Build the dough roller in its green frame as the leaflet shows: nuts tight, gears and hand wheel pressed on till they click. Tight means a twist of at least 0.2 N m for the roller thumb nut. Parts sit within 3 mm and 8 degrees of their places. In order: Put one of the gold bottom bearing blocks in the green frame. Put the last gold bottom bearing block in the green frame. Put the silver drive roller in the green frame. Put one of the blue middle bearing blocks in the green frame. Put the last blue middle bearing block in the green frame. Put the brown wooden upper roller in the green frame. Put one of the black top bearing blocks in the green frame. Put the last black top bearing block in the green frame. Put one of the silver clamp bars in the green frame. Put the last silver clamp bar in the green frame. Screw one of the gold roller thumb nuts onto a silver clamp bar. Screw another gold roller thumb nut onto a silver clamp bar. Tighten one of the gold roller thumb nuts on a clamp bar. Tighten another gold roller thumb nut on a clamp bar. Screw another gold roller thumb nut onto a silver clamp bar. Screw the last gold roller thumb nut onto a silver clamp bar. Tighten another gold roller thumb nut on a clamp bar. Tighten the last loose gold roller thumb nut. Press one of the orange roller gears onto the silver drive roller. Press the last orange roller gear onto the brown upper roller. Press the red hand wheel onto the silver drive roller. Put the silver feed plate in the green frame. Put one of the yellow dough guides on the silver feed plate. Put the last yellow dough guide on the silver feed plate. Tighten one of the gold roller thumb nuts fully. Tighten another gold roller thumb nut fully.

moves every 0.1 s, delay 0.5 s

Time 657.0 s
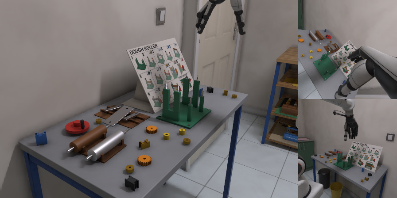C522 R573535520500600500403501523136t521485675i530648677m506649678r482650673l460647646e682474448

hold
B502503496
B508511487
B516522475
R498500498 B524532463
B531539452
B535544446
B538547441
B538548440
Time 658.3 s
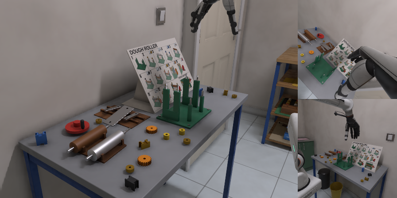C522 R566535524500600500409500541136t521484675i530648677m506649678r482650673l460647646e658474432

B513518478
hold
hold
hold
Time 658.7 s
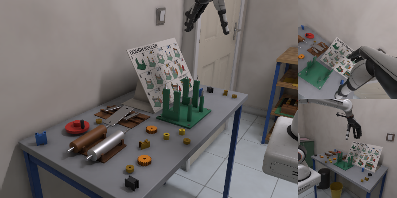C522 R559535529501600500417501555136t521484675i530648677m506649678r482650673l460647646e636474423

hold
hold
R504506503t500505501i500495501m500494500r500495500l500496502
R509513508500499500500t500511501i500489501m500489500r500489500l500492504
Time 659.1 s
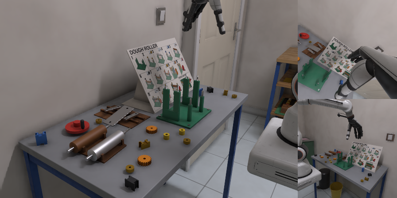C522 R558535530501600500419501558136t521484675i530648677m506649678r482650673l460647646e631474421

R514521513500498500500t500511501i500487501m500488500r500488500l500493504
R517526516500497500500t500512500i500489500m500488500r500488500
R518529517500497500500t500512500i500489500m500488500r500488500l501496502
R518529517500498500500t500512500i500490500m500488500r500488500l501493503
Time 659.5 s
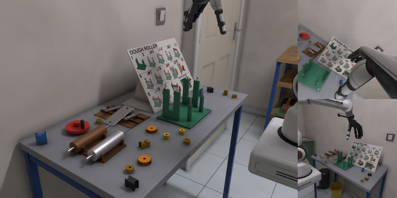C522 R559536531500600500419501558136t521486676i530647677m506648678r482648673l460646647e631474421

R518528516500498500500t500512500i500489500m500488500r500488500l501492503
R518527516501498500500t500512500i500489500m500488500r500488500l500491503
R517526515501498500500t500510500i500489500m500488500r500488500l500492502
R516525514501498500500t500510500i500489500m500488500r500488500l500490501
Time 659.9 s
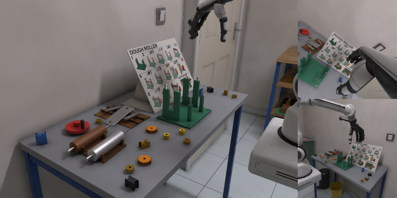C522 R566547537500600499416501555107t522502677i530630678m506631678r482632673l460638650e628473426

R515523514500498499500t500509500i500488500m500488500r500488500l500487501
R514522513500498499500t500509500i500488500m500488500r500488500l500488500
R514521512501498500500t500509500i500487500m500488500r500488500l500488500
R513520511501498500500t500509500i500487500m500488500r500488500l500489500
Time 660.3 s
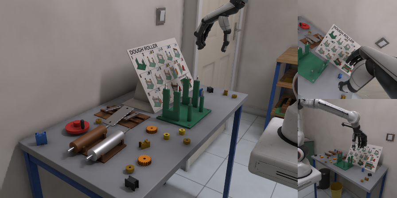C522 R573559544500600499415500552077t521517677i530616678m506615678r482616673l461627654e626473433

R512518511t500510500i500493500m500495500r500495500l500488500
R512518511500498500500t500510500i500495500m500496500r500496500l500489500
R512518510t500502499i500496499l500492500
R511517509501498500500t501512497i500491498m500494499
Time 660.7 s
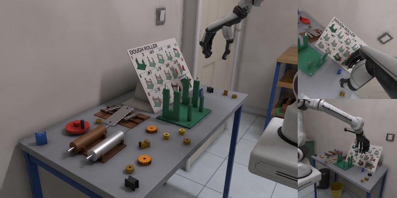C522 R580569550500600499413500549050t521528677i530600678m506600678r482600673l461611655e625473441

R510516509t500503500i500501500m500499500
R510515509t500506499i500499499m500499499
R510515508500499499500t499496502i500504501m500502501
R509514508500498500500t499498501m500501500
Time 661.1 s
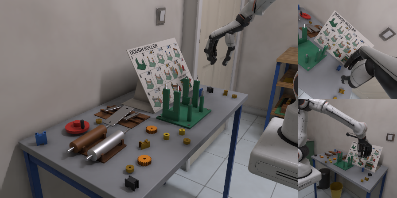C522 R585578555500600499412500547031t522539677i530591678m506592678r482593673l461596655e625475449

R509513508
R509514508501499500500i500501500
R509514507501499499500
R509513507500499500500
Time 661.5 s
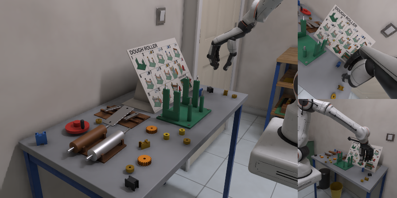C522 R589585559500600499411500545024t522544676i530588677m506590677r482592673l461595655e625476455

R509513508500499500500
R509513508501498500500
R508513507
R508513507500499500500
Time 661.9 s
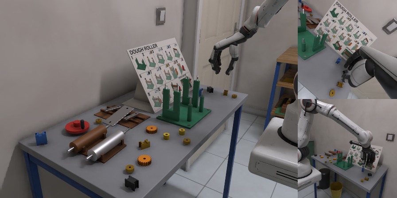C522 R593591562500600500410500543028t521542677i530591678m506591678r482592673l461595655e626478462

R508513507
R508513506500499500500
R509512507
R508511507501499499500
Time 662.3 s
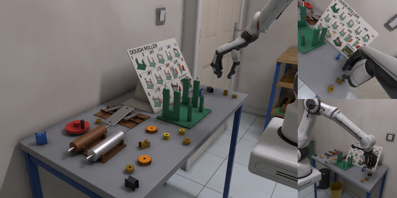C522 R597597566500600500409500541028t521542677i530591678m506591678r482592673l461595655e627481468

R507509505
R505507503501499500500
R504506503
R503505502
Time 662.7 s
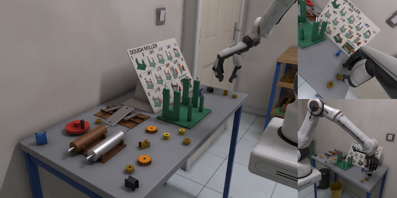C522 R601603569500600499408500540028t521542677i530591678m506591678r482592673l461595655e629484474

R502503501
R501501500
R501500500
hold
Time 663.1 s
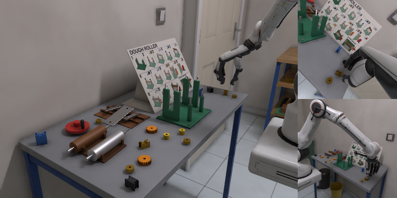C522 R603607571500600500408500538028t521542677i530591678m506591678r482592673l461595655e630486477

hold
hold
hold
hold
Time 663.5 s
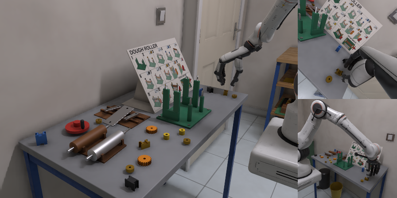C522 R604608572500600500408500538028t521542677i530591678m506591678r482592673l461595655e630487478

R500499498
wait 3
R498504494500499500500
R495510490
R495515489
R496517491
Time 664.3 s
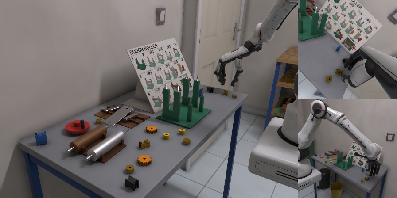C522 R604608572500600500408500538028t521542677i530591678m506591678r482592673l461595655e630486478

R497518495
R499515498t500503500i500497500m500498500r500497500l500497500
R500508499t500506500i500495500m500496500r500495500l500495500
R500503499i500495500m500496500r500495500l500495500
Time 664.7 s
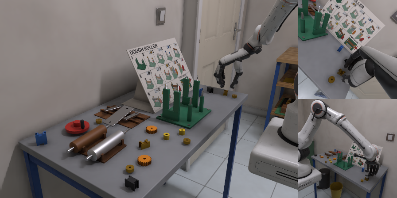C522 R603612569500600500407500538028t521542677i530591678m506591678r482592673l461595655e630487478

R500500499t500505500i500495500m500496500r500495500l500495500
Rt500504500i500496500m500496500r500496500l500496500
Rt501505498i500497499m500499500r500495500l500495500
Rt502517494i500492497m500497498
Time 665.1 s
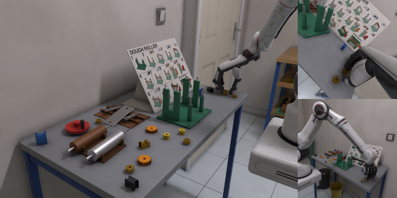C522 R602618568500600500407500538023t521544677i530588678m506589678r482589673l461592655e630488481

Rt503526490i499488495m500495497
Rt502522492
R500497499t502523492i499485495m500492497
R499490498t502524492i499483495
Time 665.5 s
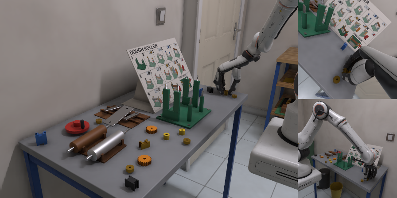C522 R602619568500600500407500538016t521548677i530585678m506586678r482583673l461586655e630488481

R497482497500503500500i499483494
R491477493500509500500t502523492
R484476489499514501500t502521493i500484495
R481476487499517501500t502520493i500486495m501493497
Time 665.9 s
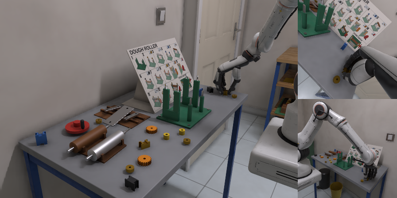C522 R602619568500600500407500538014t522551675i530586678m505587678r482581673l461584655e630488481

R482476487500518500500t502518493
R481475486500518501500t502517494i499487495
R481475486500518501500i499488496
R482477487500517501500t502519494
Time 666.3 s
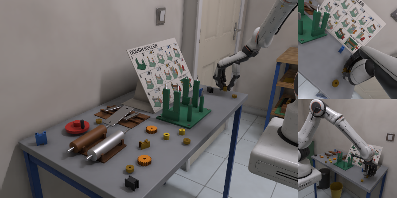C522 R598610565499600499413500549013t521551676i530585678m505586678r482581673l461584655e628483472

R482478487500517501500t502521493i499487495
R483481487499516500500
R485484488499514500500
R486486490500513500500
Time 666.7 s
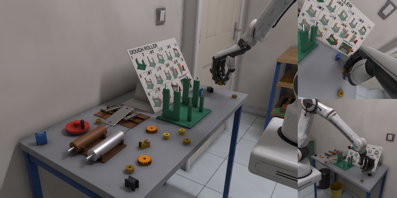C522 R590600560498600499430499571014t521550676i530585678m506586677r482581673l461584655e624477456

R488489491500512500500t503522492i499486495
R488490491500511500500m500492497
R488492491499510500500
R489493491499510500500
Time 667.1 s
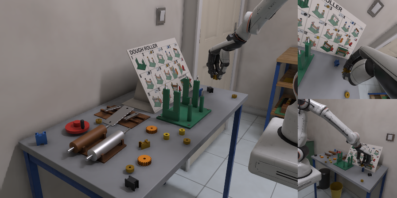C522 R583592555497600499449499586014t521551676i530585678m506586677r482581673l461584655e624474444

R489493491500511500500
R489493490500511500500
R488494489500512500500
R486495488499514499500
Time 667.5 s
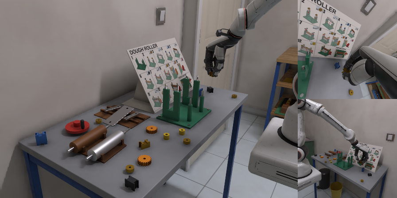C522 R577588551497600499464500593014t521551676i529585678m506586677r482581673l461584655e624473437

R484496487499515499500
R483495486500517499500
R483494485500518499500
R482494485499518499500
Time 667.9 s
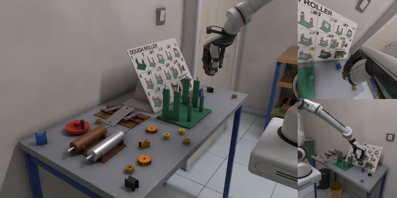C522 R572585547497600500481499598014t521551676i529585678m506586677r482581673l461584655e625473433

R482495485499518499500
R482495485499518500500
R482495484499517500500
R482496484498517499500t502521493
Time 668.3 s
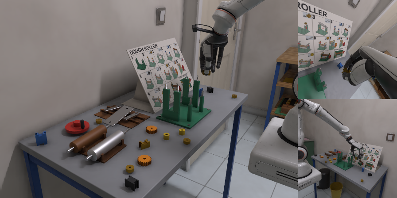C522 R565583541498600501506499600014t521551676i529585678m506586677r482581673l461584655e625473433

R482496484498518499500
R482496485498518499500
R485499487498515499500
R491506491498509499500
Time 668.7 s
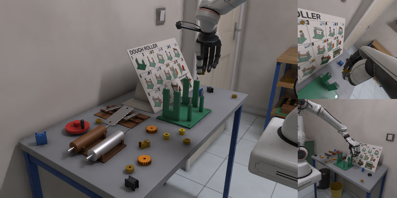C522 R557580535499600502533499594014t521551676i529585678m506586677r482581673l461584655e620473437

R497509495498504500500
R499507498499502501500
R500503499
hold
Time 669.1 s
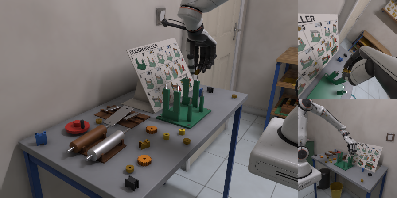C522 R550579529501600502556498583014t521551676i529585678m506586677r482581673l461584655e612475441

R501499499499500500500
hold
hold
R501500500
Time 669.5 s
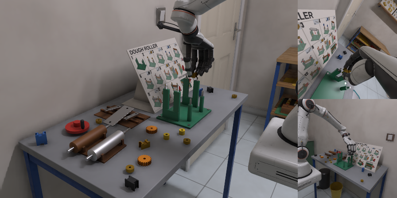C522 R548582528501600501560499580014t521551676i529585678m506586677r482581673l461584655e609475443

hold
hold
R502500501
hold
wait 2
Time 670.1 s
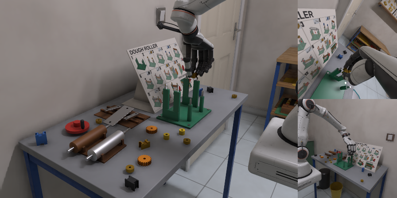C522 R549582528501600500560500580014t521551676i529585678m506586677r482581673l461584655e609475443

R498501500502500498500t501520493
R497503501504499496500
R497505501
R500505500
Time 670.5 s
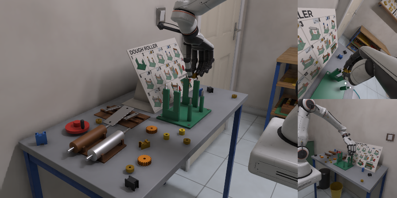C522 R549582528501600500560500580014t521551676i529585678m506586677r482581673l461584655e609475443

R501507500
R501508499
R501505500
R501501500
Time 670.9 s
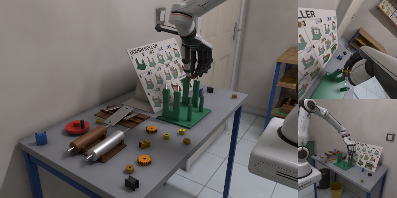C522 R548583529504600503559495581014t521551676i529585678m506586677r482581673l461584655e607476444

hold
hold
hold
hold
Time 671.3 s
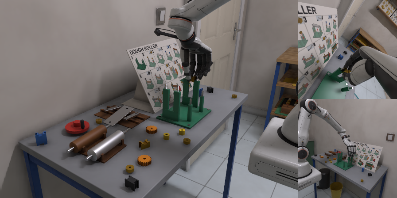C522 R548587529504600503559495581014t521550676i529585678m506586677r482581673l461584655e606476445

hold
R501498500
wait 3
R501506500
R501514500
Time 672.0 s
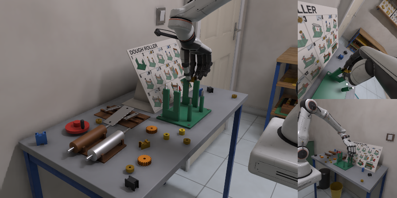C522 R548587529504600503559495581014t521550676i529585678m506586677r482581673l461584655e606476445

R501523500
R501528500m501492496r500496498
R501530500
R501528500
R501522500t501522493r501497499
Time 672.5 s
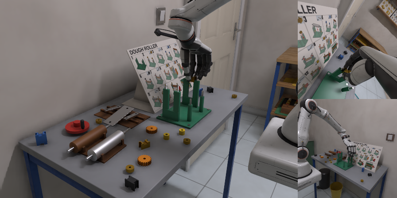C522 R548588529504600503559495581014t521550676i529585678m506586677r482581673l461584655e605477446

R501515500t501517495i500489497m500494498r501498499
R501508500t500506498i500496499m500498499r500499500
Rt500499500i500501500m500501500r499500500l500501500
Ri500502500m500501500r499501500l500502500
